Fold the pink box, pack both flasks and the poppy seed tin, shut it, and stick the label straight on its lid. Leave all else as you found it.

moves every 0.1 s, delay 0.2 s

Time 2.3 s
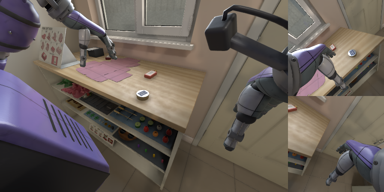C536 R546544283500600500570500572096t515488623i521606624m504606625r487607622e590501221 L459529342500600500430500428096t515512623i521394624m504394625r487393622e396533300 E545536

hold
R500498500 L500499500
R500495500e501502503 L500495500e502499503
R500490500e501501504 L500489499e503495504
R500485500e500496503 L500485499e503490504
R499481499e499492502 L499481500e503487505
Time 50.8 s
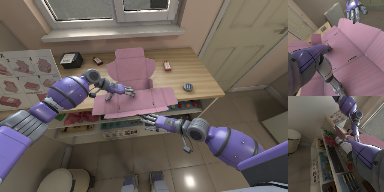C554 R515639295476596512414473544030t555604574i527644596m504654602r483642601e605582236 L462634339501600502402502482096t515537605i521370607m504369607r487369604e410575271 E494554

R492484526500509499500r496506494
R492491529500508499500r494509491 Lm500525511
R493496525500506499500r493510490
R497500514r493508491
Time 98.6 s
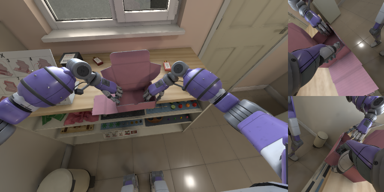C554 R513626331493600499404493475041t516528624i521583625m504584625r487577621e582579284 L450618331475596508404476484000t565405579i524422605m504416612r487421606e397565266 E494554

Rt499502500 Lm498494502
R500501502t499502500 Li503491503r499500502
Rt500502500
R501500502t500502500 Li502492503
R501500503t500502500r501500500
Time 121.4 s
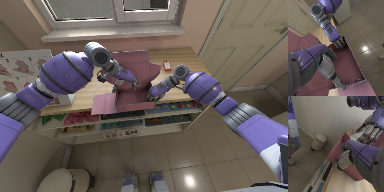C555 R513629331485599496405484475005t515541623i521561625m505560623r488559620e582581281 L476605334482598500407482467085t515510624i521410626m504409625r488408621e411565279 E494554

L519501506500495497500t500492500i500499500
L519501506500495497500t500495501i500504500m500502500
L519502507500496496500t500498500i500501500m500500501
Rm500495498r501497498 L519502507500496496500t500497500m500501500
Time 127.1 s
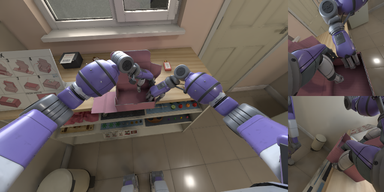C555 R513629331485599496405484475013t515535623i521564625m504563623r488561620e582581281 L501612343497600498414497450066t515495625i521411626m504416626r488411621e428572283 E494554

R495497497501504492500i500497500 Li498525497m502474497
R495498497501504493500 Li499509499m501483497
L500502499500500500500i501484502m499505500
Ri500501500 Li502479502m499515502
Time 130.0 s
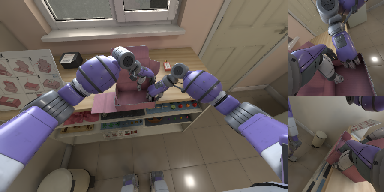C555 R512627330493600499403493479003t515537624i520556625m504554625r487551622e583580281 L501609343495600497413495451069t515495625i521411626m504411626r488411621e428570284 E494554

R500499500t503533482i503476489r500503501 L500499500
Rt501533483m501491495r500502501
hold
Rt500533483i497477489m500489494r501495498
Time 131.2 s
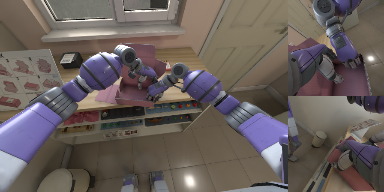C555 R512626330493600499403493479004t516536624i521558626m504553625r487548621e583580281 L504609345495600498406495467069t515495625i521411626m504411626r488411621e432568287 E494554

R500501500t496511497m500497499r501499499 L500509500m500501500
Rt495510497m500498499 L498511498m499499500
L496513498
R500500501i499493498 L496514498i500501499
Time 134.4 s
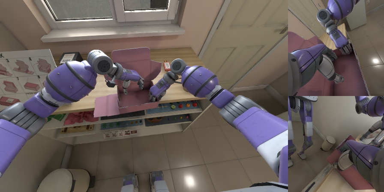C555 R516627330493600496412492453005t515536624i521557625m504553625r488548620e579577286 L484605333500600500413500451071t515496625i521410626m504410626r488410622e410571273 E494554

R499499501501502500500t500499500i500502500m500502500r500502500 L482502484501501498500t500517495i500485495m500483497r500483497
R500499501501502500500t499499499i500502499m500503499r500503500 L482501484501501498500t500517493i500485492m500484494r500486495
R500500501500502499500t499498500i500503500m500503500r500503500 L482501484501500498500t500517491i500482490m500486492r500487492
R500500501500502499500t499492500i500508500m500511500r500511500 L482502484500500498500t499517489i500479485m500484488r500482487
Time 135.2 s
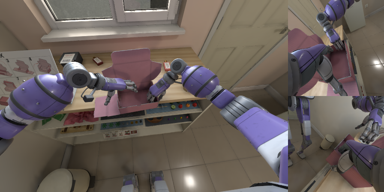C555 R515627331495600498410494457034t515522625i521572626m504569625r488567621e579577286 L469606320505600503413506451096t514535609i521372609m504373611r487371606e394569256 E494554

R500499501500502499500t500482500i500518500m500519500r500517501 L482502484501500498500i500500499
Rm500516499r500517500 L481502485
R500500500501502500500 L481502484501500498500
L482501484
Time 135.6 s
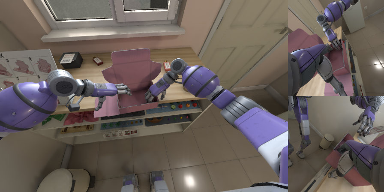C555 R516626331496600498409495460077t515501625i521594626m504591626r488590622e580577286 L461606313508600504413509452096t515536606i521370607m504370609r487369604e386566246 E494554

R499499501500502499500 L482501484500501498500
R500499502500502499500 L482501485500501498500
R500500501500502500500 L481502485501500498500
R497500504501504499500 L480507484502500497500
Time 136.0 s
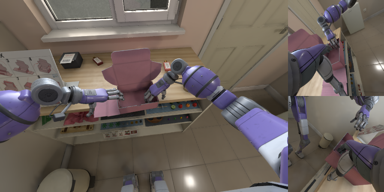C555 R515626331496600498408496462083t515498625i521596626m504596625r488596622e580578285 L455607307511599505413512453096t515536606i521370607m504370608r487369604e382561238 E494554

R493498509501507497500 L476516483503499494500
R489497513501509495500 L473523484504498493500
R488498515501510495500 L472526484504497492500
R488500514501509496500 L472526484504498492500
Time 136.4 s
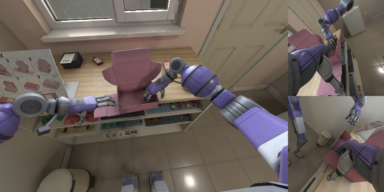C555 R513625334499600500405499469083t515498625i521596626m504596625r488596622e579577286 L445611300517598509414520452096t515536606i521370607m504370608r487369604e377552228 E494554

R490503512502508496500 L472526485505498493500
R494507507501506497500 L473525485505498493500
R499511501 L473525485505498492500
R502514497 L473525484505498492500e507520480
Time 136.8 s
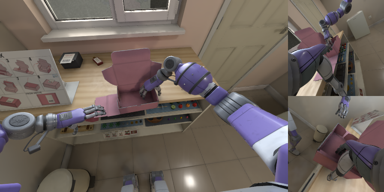C555 R509627340506600501402506483083t515498625i521596626m504596625r488596622e574577289 L432624292529594518420534451096t515536606i521370607m504370608r487369604e375546218 E494554

R503514496 L474524484505497492500e511528476
R503513496500500499500 L480519487504498494500e511525480
R503513496m500500501 L490511494502499497500
hold
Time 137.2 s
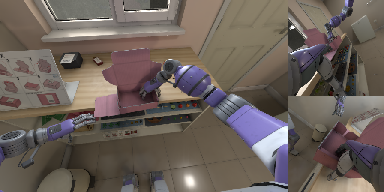C554 R509629340504600501401504484083t515498625i521596626m504596624r488596622e574578288 L422633287539588526426547451096t515536606i521370607m504370608r487369604e379556209 E494554

hold
Rm501500502 L500499501
Ri501500500
Ri501500499
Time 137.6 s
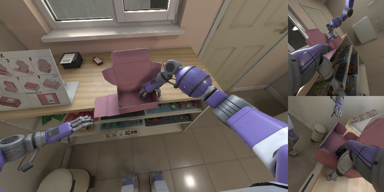C555 R509630339503600501401503484083t515498625i521596626m503596624r488596622e574579288 L421634286539588526427547451096t515536606i521370607m504370608r487369604e380557209 E494554

hold
hold
L500499503
Rm501502503
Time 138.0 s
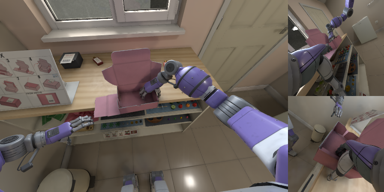C555 R509630339502600502401503484082t515498625i521595625m504595624r488596622e575579288 L421634286539588526426547451096t515536606i521370607m504370608r487369604e380557209 E494554

hold
Ri500500501
hold
L501504501500499499500
Rm502503503 L506522500505491495500e521535480
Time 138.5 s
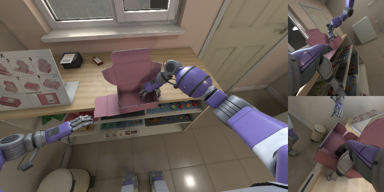C555 R509629339502600502401503484082t515498625i521596625m504595625r488596622e575579288 L421634287539588526426547451096t515536606i521370607m504370608r487369604e380557209 E494554

Ri499500500 L511541499510482490500e547567464
L515551498512477488500e570579463
L516549501512476488500e580572476
L515532510509479492500e570550488
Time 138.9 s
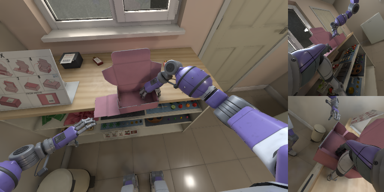C554 R509629340502600502401503484082t515498625i521596626m504595625r488596622e575579288 L426648287542579545445562444096t515536606i521370607m504370608r487369604e398580198 E494554

L513517516505481496500e557533494
Rm501504503 L510505522504481498500e548522497
Rm501504502 L508500524503481498500e540516499
L506495521502484499500
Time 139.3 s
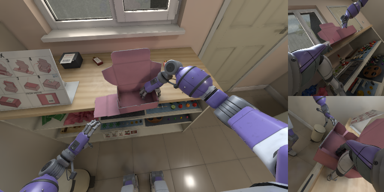C555 R509629340502600502401503484082t515498625i521596626m504595625r488596622e575579287 L430656292534570562466571438096t515536606i521370607m504370608r487369604e419595195 E494554

L504490517502488500500
R502513497 L502482511
L499475506501499500500
L499472502500504500500m500499499
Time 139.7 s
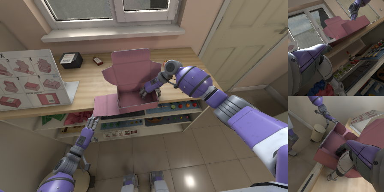C555 R509629340502600502401502484083t515498625i521596626m504596625r488596622e575579288 L432652301521567571481574435096t515536606i521370607m504370609r487369604e432599193 E494554

L501472501498507500500
Rm501504502 L503472502497509501500e464483495
L504472503497511501500e460481499
L505474504497513501500e458479507
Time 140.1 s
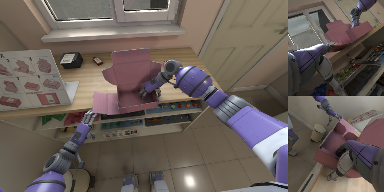C555 R509629340502600502401502484083t515498625i521596626m504595625r488596622e575579288 L432640301526569567474572436096t515536606i521371608m504369608r487369604e422593190 E494554

Rm501505502 L507475505496515502500e454476514
L508475506495517503500i501498499
L509477507495517503500
L511478509495517504500
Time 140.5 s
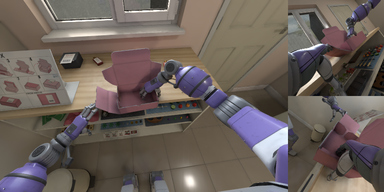C555 R509629340502600502401503484082t515498625i521596626m504595625r488596622e575579288 L436629303537574556459567438096t515536606i520371608m504369608r487369604e403583195 E494554

L513484509495517504500i501498499
Rm500505502 L514486510496517505500i501498498
Rm500506501 L515488511496517505500
L516490513496517504500
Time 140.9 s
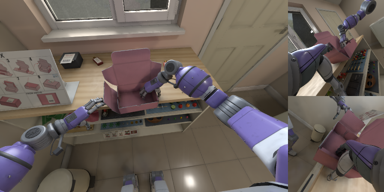C555 R509629340502600502401503484082t515498625i521596626m504595625r488596622e575579288 L442621306544581539440559447096t515536606i520370607m504369608r487369604e389574209 E494554

L515493514496516504500i502498499e494496538
L509496510498510503500
Ri501500500 Li501499500
hold
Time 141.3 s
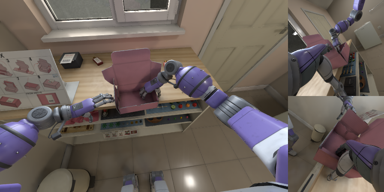C555 R509629339502600502401503484083t515498625i521596626m504596625r488596622e575579287 L447618310546585526426553458096t515536606i522369606m504369608r487369604e385571222 E494554

hold
hold
Ri500499500 Li500501500
Rm500505503
L501501500
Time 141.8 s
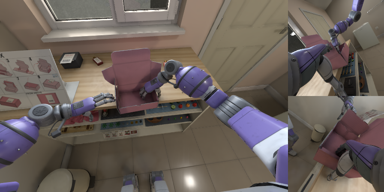C555 R509629340502600502401503484083t515498625i521596625m504596625r488596622e575579288 L447618310546585526426553458096t515536606i522369606m504369608r487369604e386571223 E494554

hold
hold
hold
Rm501506502 L506496505501503499500t500495505i500506505m500506505r500506505
L512491509502506497500t500489509i500511510m500512510r500511509
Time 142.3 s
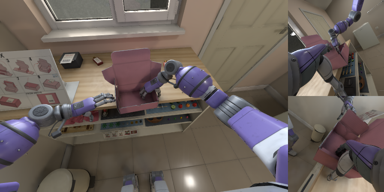C554 R509629340502600502401503484082t515498625i521595625m504595625r488596622e575579288 L448618310547585526426553458096t515536606i521370606m504369608r487369604e386571222 E494554

Rm501507502 L514489510502506496500t500489509i500510509m500512510r500512510
L514489510501506496500t500491507i500511508m500512509r500511509
L515492510501505497500t500494504i500512508m500512508r500512508
L515496510501505497500t500496502i500511506m500512506r500513506
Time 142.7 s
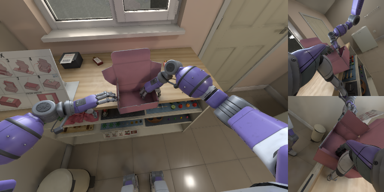C555 R509629340502600502401503484082t515498625i521595625m504595625r488596622e575579288 L453614312552582524426558465096t515526615i521382617m504381618r487380614e388575228 E494554

L516498510501505498500t500496502i500511505m500513504r500514504
L516498510500504499500t500495503i500512503m500512502r500512502
L516501509499504500500t500492504i500509501m500510500r500510501
Rm500507501 L516503509499505502500t500492504i500510500m500511500r500512500
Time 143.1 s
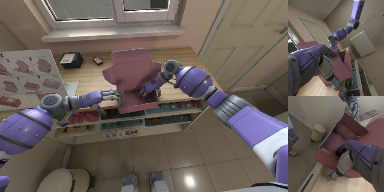C554 R509629340502600502401503484082t515498625i521595625m504596625r488596622e575579288 L459612316557579521426561472096t515519619i521397625m504398625r488397621e392579234 E494554

L515504509499505504500t500489503i500510499m500512500r500511500
L515504508499504505500t500489502i500511500m500511500r500511500e505498519
L511506507498504508500t500490501i500504500m500505500r500505500
L506509505496504512500t500489500i500504500m500503500r500504500
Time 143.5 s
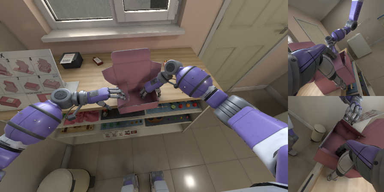C555 R509629340502600502401503484083t515498625i521595625m504596625r488596622e575579288 L466613319556581516422558477081t515508624i521411625m504413625r488411622e395580242 E494554

L504511504496504515500t500488500
L503511504496504516500t500492500i501500500m499500501
L501510503496504516500t500492500i500507499m499503500
Rm501506502 L500510502497503514500t501482499i500514499m500509499r500504500
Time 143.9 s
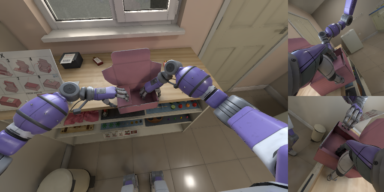C554 R509630340503600502401503484083t515498625i521595625m504596625r488596622e575579288 L468617321541591509412542480062t515494624i521417625m505417625r488416622e396577250 E494554

L500506502499501509500t500490500i499510500m500508500r500509500
Lt500502500i500495501m500498501r500499500
L499501501t499507500i500492500m500494501
Li500492500m500493501r500495500
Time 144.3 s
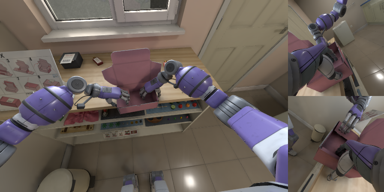C555 R509630340502600502401503484083t515498625i521595625m504596625r488596622e575579288 L468620321525597505405526482046t516484624i521424625m504423625r488422622e396575254 E494554

Lt500499500i500498500m500498500r500501500
L500504501499502503500t500494500i500499500r500505500
L501508500498504507500
L501511500498504510500t500495500r500505500
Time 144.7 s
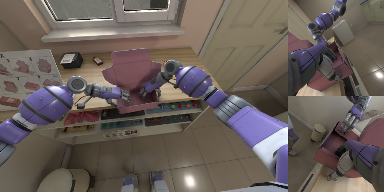C555 R509629340502600502401503484083t515498625i521595625m504596625r488596622e575579288 L468620321525597505405525482057t515488624i521416626m504416626r488418622e396575255 E494554

Rm500506503 L501512500498504511500t500500499i500501500r500501500
L500511500498503509500t500494499i500504500m500502500
L499510500499502506500
L498511500499501505500t500494500i500504500m500503500r500501500
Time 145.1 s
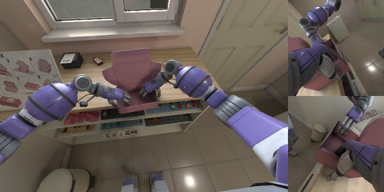C554 R509629340502600502401503484082t515498625i521595625m504596625r488596622e575579288 L468624321511599501401511487052t515483624i521416625m504417625r488423622e399574260 E494554

L498510500499500505500t500496500i500504500m500503500
L499507501t500496500i500504500m500503500
Rm501507501 Lt500497500i500504500m500503500r500501500
L499502501500500501500t500496500i500504500m500503500
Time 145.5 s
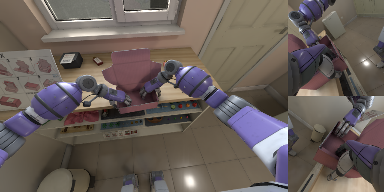C554 R509629340502600502401502484082t515498625i521595625m504595626r488596622e575579288 L467628321504600500401504488041t515477624i521421625m504420625r488423622e400574261 E494554

Lt500495499i500504499m500504499r500501500
Lt500493499i500505500r500501500
Lt501492498i500506499m500503499r500502500
Lt501491499m500503500
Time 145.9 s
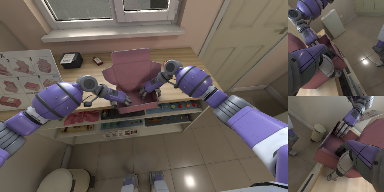C554 R509629340502600502401503484083t515498625i521595625m504596625r488596622e575579288 L467628321503600500401503488035t515474624i521424625m504424625r488424622e400574261 E494554

L501502501t501490498i500506499m500503500r500502500
L501502501500500501500t501489497i500507499m500503500r500502500
Rm500507501 Lt501488497i500508499m500503500r500502500
Lt501487497m500503500r500502499
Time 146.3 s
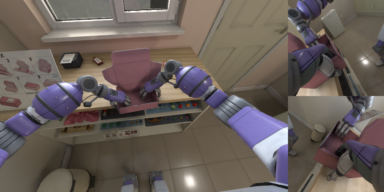C554 R509629340502600502401503484082t515498625i521595625m504596625r488596622e575579288 L467628321503600500401503488031t515472624i521427625m504427625r488426622e400574261 E494554

Lt501486496i499507499m500503499r500503499
L501501502t501484496i499508499m500503499
L500501501t501483495i499508498m500503499
Lt501483495i500508498m500503500r500501500
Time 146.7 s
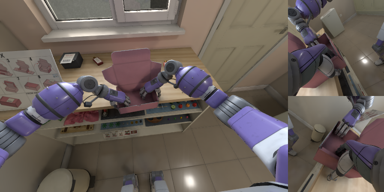C554 R509630340503600502401503484082t515498625i521595625m504596625r488596622e575579288 L466629321502600500401502488025t515470623i521430625m504430624r488429621e400574261 E494554

L500501501500500498500t502482495i500510498m500504500r500501500
Lt502481494i500511498m500504499
Rm501506502 L499501501t502480493i499512497m500505498r500502500
Ri500501500 L499501501500500498500t502479493i499514497m500506498
